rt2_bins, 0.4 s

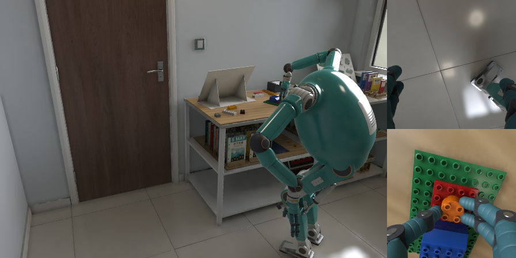R 407 -430 824, 6 1 -100, -11 99 0, 21, tips 0 -20 145, 12 18 146, -12 18 146. L -8 396 435, 0 -1 -100, 67 -75 1, 126, tips 0 75 145, 12 -74 147, -12 -74 147. Base. Camera -390 1705 1480, 56 -74 -38, -79 -61 0

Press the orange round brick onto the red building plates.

0 128 128 133 128 128 128 236 128 106 138 128 146 135 128 146 136 128 128 128 128 128 128 0 128 128 128 128 128 128 128 128 128 128 128 128
